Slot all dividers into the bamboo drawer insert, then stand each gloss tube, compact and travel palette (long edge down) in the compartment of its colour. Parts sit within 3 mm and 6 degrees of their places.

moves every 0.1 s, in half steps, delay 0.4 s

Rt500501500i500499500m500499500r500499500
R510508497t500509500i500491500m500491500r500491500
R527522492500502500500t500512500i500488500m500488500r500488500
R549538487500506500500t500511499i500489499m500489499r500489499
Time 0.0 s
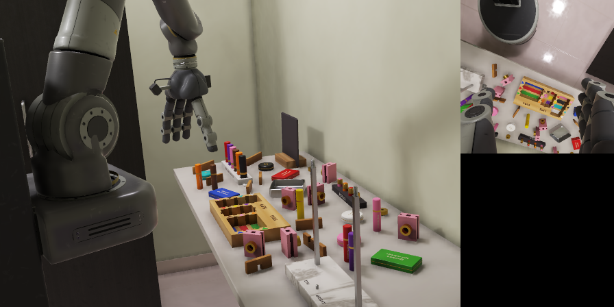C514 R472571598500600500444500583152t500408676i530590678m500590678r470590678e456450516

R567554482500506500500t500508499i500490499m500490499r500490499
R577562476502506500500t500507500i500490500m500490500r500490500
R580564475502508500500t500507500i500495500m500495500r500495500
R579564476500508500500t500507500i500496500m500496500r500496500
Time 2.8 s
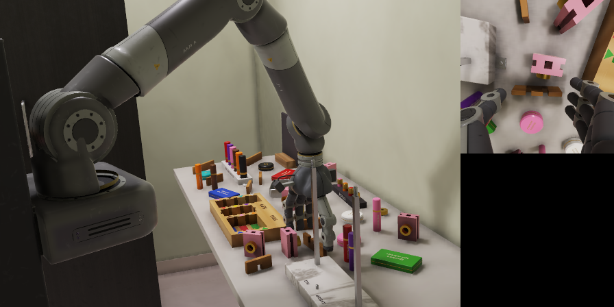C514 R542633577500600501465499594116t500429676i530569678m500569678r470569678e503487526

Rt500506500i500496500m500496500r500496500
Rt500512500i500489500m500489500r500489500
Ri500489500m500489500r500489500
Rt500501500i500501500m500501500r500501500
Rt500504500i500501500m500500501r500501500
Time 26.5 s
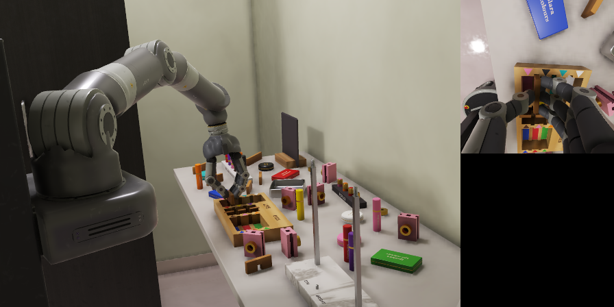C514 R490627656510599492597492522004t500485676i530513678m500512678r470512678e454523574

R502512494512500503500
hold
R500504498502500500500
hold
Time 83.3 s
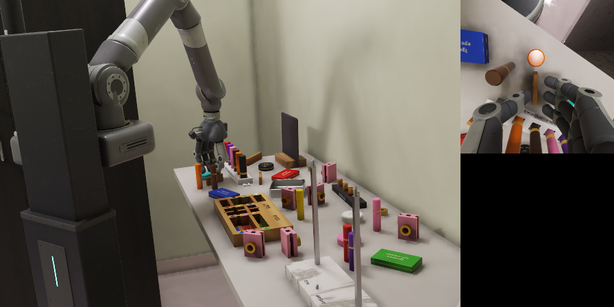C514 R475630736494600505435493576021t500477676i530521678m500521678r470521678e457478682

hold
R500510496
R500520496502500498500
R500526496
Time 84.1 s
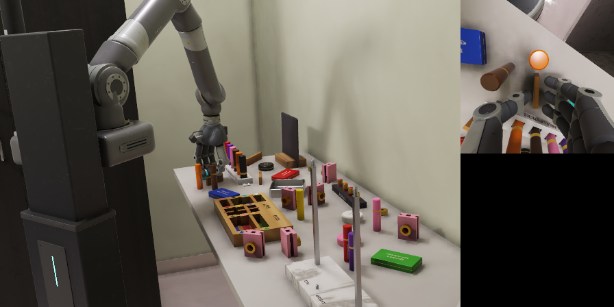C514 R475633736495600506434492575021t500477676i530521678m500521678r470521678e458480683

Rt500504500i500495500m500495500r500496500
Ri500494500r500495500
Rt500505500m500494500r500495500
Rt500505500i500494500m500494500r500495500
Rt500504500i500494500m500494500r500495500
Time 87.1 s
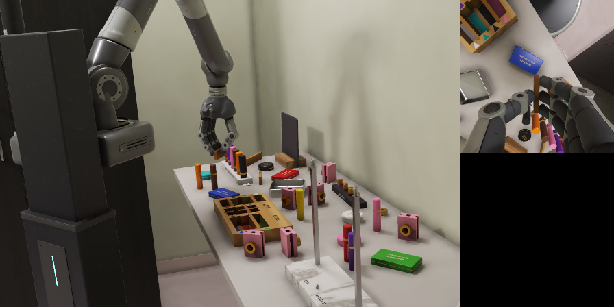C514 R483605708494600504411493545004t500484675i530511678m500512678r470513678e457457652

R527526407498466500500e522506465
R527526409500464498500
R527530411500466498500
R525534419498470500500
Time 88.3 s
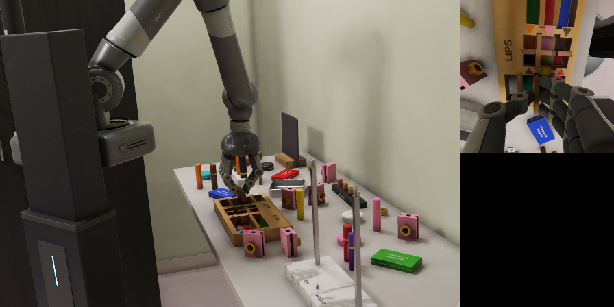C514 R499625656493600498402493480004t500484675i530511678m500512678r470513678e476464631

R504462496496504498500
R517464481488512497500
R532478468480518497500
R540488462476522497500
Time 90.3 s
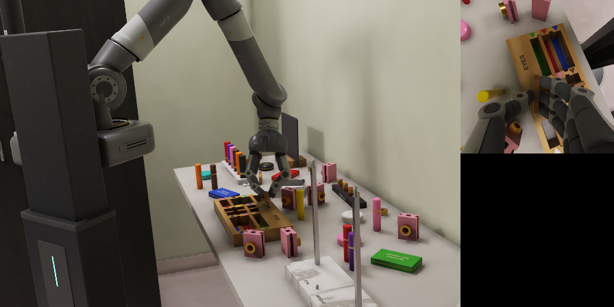C514 R517622636489592461402496519004t500484675i530511678m500512678r470513678e480473646

hold
hold
hold
R500502500t500513494i500492497m500492497r500494498
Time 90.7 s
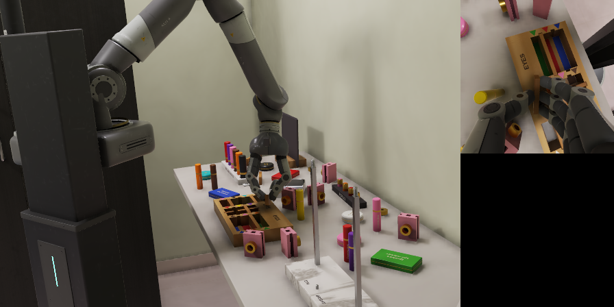C514 R518625636489592462402495518004t500484675i530511678m500512678r470512677e482474646

Rt500505498i500497499m500497499r500498499
Rt500499500i500501500m500501500r500501500
Rt500498500i500502500m500502500r500502500
R500502500t500497500i500503500m500503500r500503500
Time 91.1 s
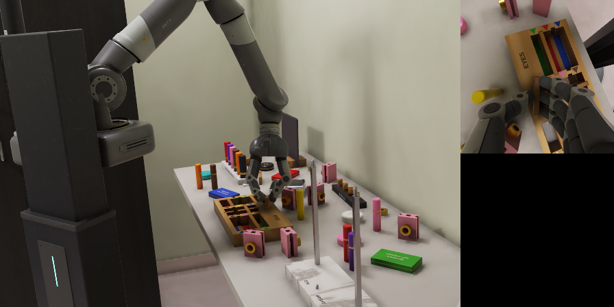C514 R518626636488592462402495518004t500484675i530511678m500512678r470512677e482475646

hold
Ri500502500
Ri500504500m500503500r500502500
hold
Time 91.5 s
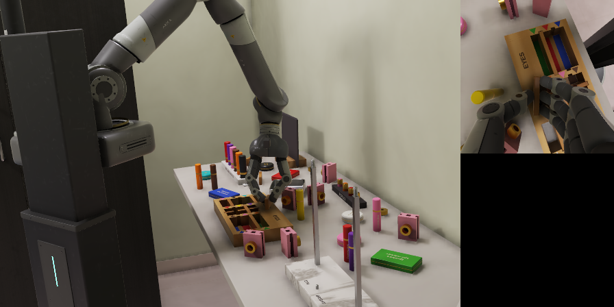C514 R518626636488592462402495518008t500482675i530513679m500514679r470514678e482475646

hold
hold
hold
R500486500
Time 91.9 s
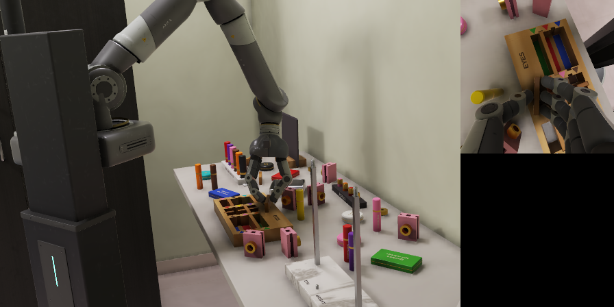C514 R518626636488592462402495518012t500481675i530515678m500516679r470516678e482475646

R500474500t500496501i500503500m500503500r500504501
R498476500
R500482500
R500480498502500500500
R500476498506500500500t500499500
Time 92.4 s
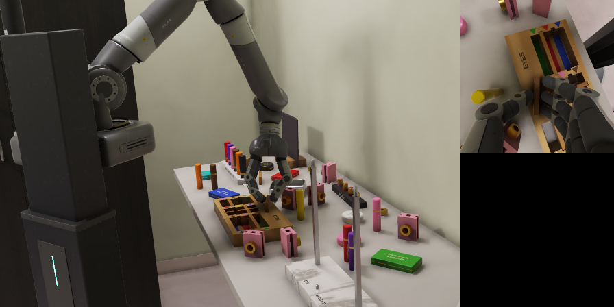C514 R518625636488592462402495518014t500481675i530518679m500518679r470517678e481474646

R498480496516500499500
R498486494526498497500
R499490490530498496500
R501492490532500496500
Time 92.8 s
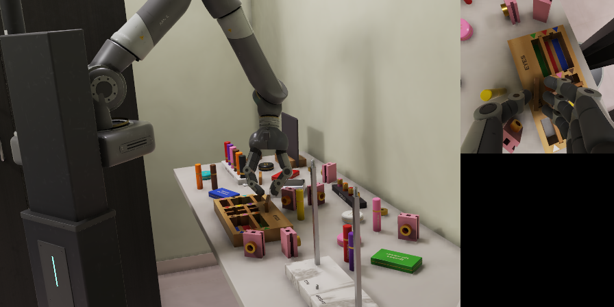C514 R518620636489592462402495518020t500477676i530521679m500520679r470521678e479471644

R498496492532500498500
R498504492530498498500
R500518494522498497500
R500526498512500499500e520516461
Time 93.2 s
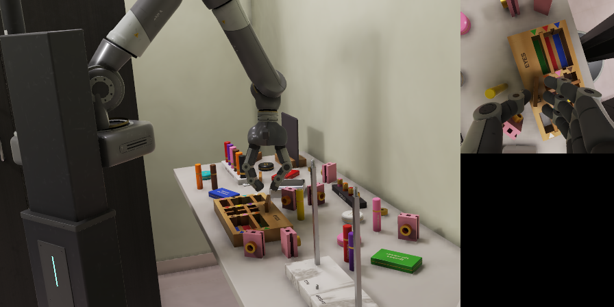C514 R517616635491597478402494516020t500477676i530521679m500521679r470521678e476464632

R500520500e515514477
hold
hold
hold
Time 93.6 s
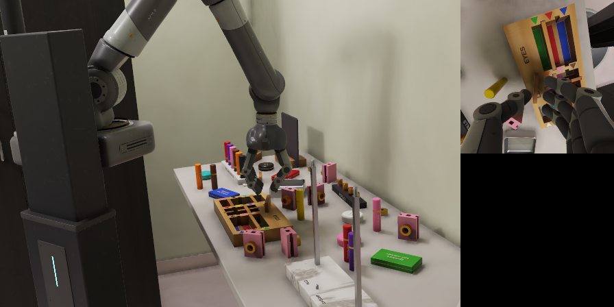C514 R517617634493600498401493514020t500477676i530521679m500521679r470521678e476463617

R500512504500502500500
R500526508500504500500
R500530508
R500526504500502500500
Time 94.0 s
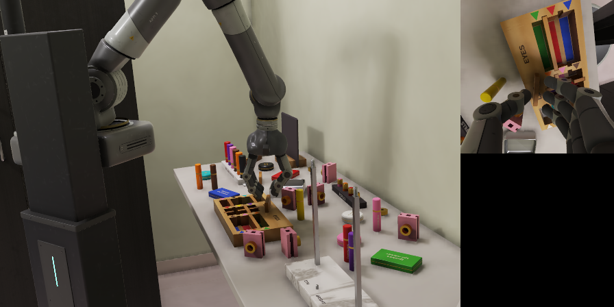C514 R517620634493600501401493514021t500477676i530521679m500521679r470521678e478465614

R500514500
R500504498
hold
R498500500t500505500i500494500m500494500r500494500
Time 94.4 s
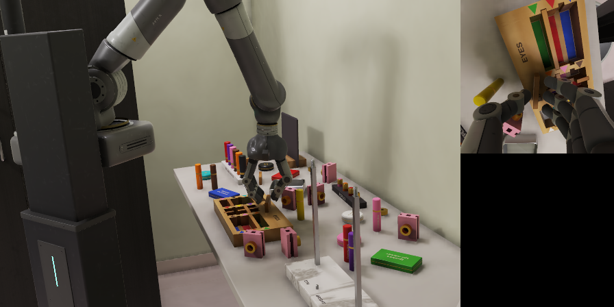C514 R517625635493600501402493516021t500477676i530521679m500521679r470521678e481468616

hold
Rt500505500i500494500m500494500r500494500
Rt500505499i500493499m500493499r500494499
Rt500505500i500494500m500494500r500494500
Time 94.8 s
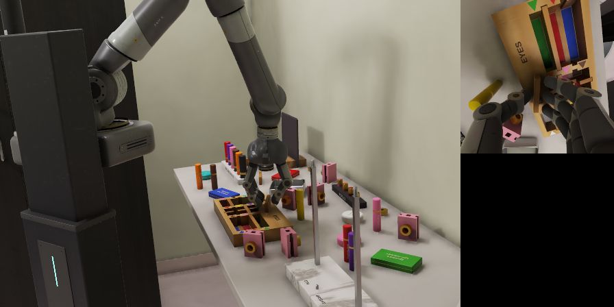C514 R517627635493600501402493517021t500477676i530521679m500521679r470521678e482469616

Rt500505500i500494500m500494500r500494500
Rt500503499i500498499m500498499r500499499
Rt500510495i500496497m500495497r500496497
Rt500517492i500492496m500492496r500492496
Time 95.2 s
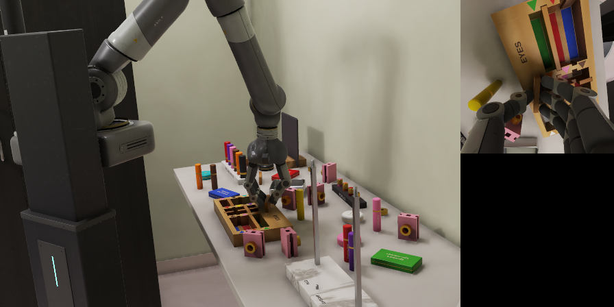C514 R517627635493600501402493517009t500482676i530514678m500514679r470515678e482469616

Rt500519491i500491496m500490496r500490496
Ri500490496
Rm500489496
hold
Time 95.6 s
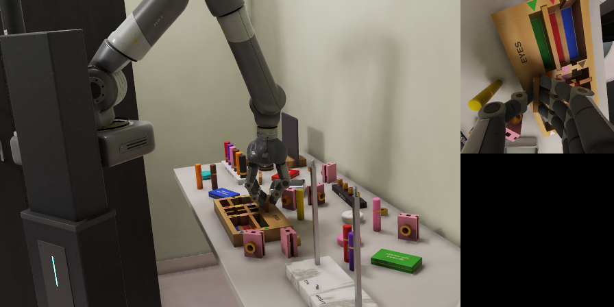C514 R517626635493600501402493517006t500483676i530512678m500512679r470513678e482469616

hold
R500482502
R494466506500496500500
R477466525500486500500
R457476548500476500500
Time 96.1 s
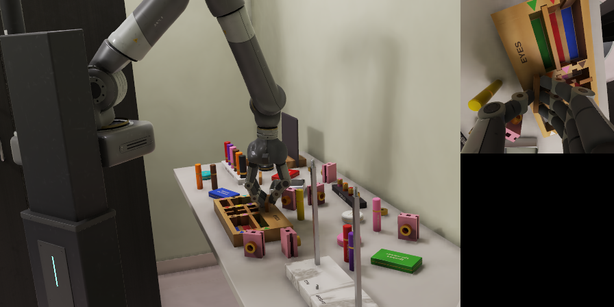C514 R517627635493600501402493517004t500484675i530511678m500511678r470512678e482469616

R446486561500470500500
R444496563500470500500
R444506561500470500500
R451512555500472500500
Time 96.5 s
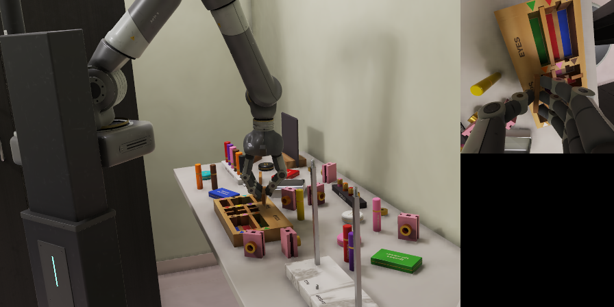C514 R514620639493600501401493509004t500484675i530511678m500511678r470512678e478465616

R468524536500482500500
R485530513500492502500
R498520502
hold
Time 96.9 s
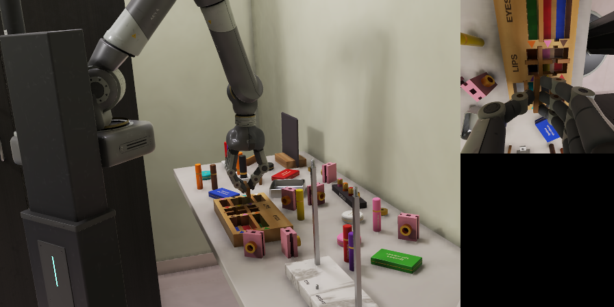C514 R502620653494600499401494486004t500484675i530511678m500511678r470512678e474462625

hold
hold
R500500500
R500502500506500502500
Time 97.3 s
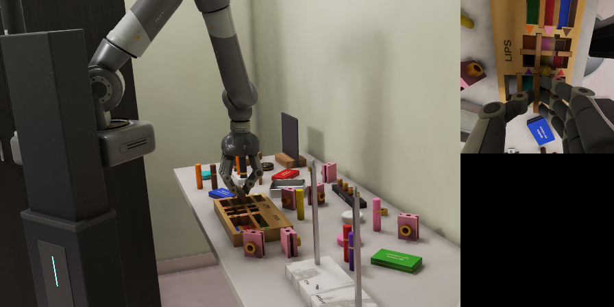C514 R499625656493600498402493480004t500484675i530511678m500511678r470512678e476465630

R502502498514500507500
R504504496514502507500
R504508496
R500508500502500500500
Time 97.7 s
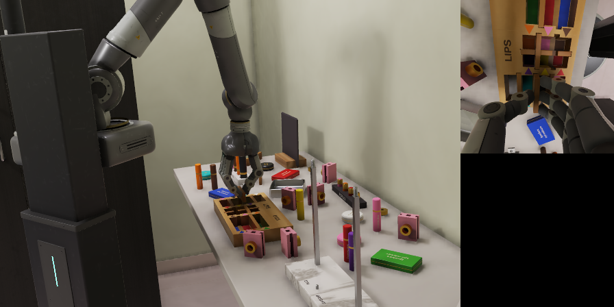C514 R498625656493600499402493480004t500484675i530511678m500511678r470512678e477465630

R500506500e509506488
R502506496
R502508498
R500510502494500500500
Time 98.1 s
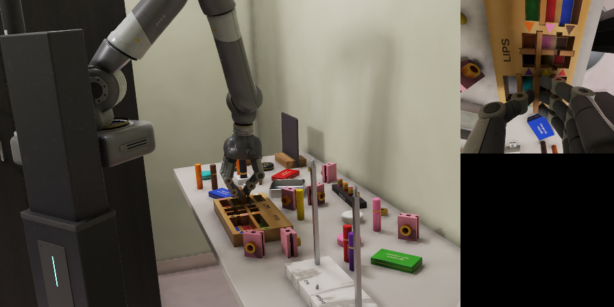C514 R499626656489599506402491480004t500484675i530511678m500511678r470512678e480467621

R500512504488500497500
R500512506486500497500
R500510504488500497500
R500506502
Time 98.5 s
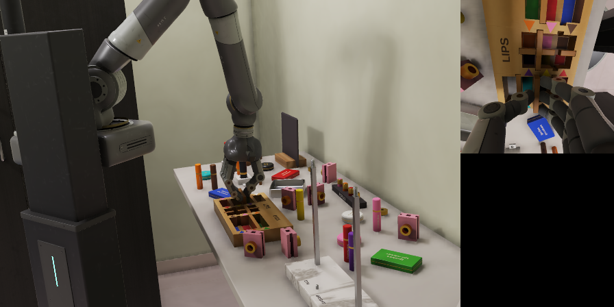C514 R499628656489599506402491480004t500484675i530511678m500511678r470512678e482468620

hold
hold
R500500500
hold
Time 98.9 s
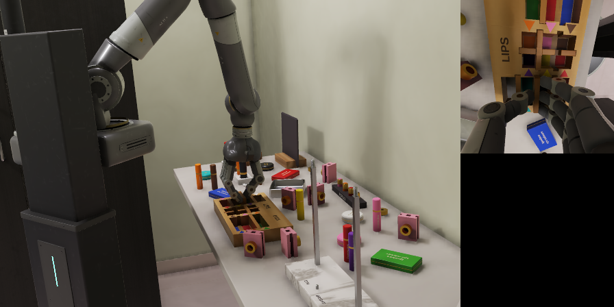C514 R499630657491600497402491481004t500484675i530511678m500511678r470512678e481469630

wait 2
Rt500512495i500494498m500493497r500494498
Rt500503499i500499499m500498499r500499499
Rt500499500i500501500m500501500r500501500
Rt500498500i500502500m500502500r500502500
Rt500497500i500503500m500503500r500503500
hold
Rt500498500
Rt500499500i500503500m500503500r500502500
Rr500502500
hold
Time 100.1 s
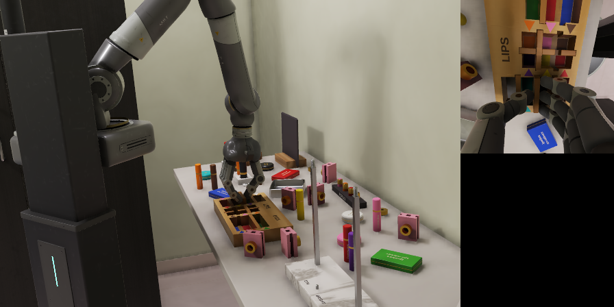C514 R499630657491600497402491481008t500482676i530513678m500514678r470514678e481469631

hold
R500486500
R500472500498500500500
R500466500
R500470500500500498500
R504484500502500494500
